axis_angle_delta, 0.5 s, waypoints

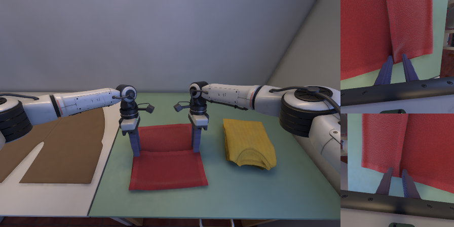R 471 -90 831, -40 -2 -92, 91 13 -40, 28. L 438 165 832, -38 -9 -92, -91 -12 39, 28. Base. Head 3 45. Camera 151 4 1360, 71 4 -71, 5 -100 0

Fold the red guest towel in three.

right position: 4.8 0.8 1.1; rotation: 0.11 -0.99 0.00 7.3; gripper: 3.3
left position: 4.9 0.6 1.1; rotation: 0.17 -0.99 0.03 7.3; gripper: 3.7
base: 0.0 0.0 0.0
head: 0.0 0.1
